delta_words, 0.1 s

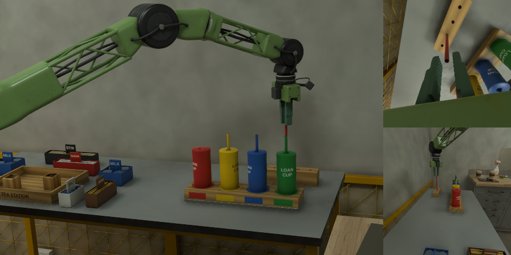R 288 474 1886, 0 100 0, 33 0 -94, 20. Base. Camera 675, -1 24 97, 100 5 0

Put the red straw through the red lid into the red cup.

R down 21 tipaway 0 B500500500
